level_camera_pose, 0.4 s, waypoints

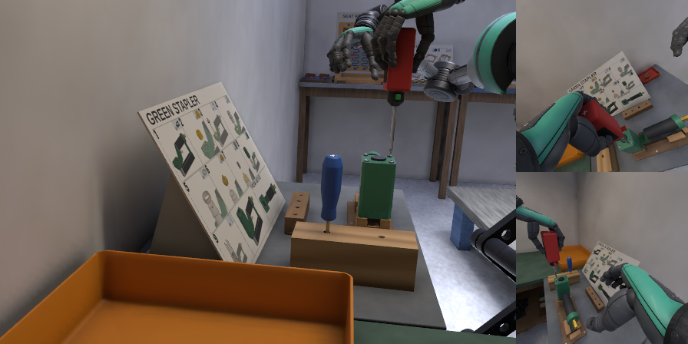R 231 91 1178, 9 78 -62, -83 -29 -48, 74, tips 15 2 124, 21 91 126, 4 91 126, -13 92 121, -27 90 109. L 246 60 924, -12 99 2, 99 12 -7, 36, tips 13 -20 124, 22 -71 125, 6 -71 126, -13 -61 120, -28 -66 110. Base. Camera 1186, 1 27 96, 100 -2 0
R558523544509578438417471452074t500500500i500500500m500500500r500500500l500500500 L562515481488599502599512493036t500500500i500500500m500500500r500500500l500500500 B500500500

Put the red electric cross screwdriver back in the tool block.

Rl499503499 L561510477488599502599512491020t507458483i498519494m499519493r500501500
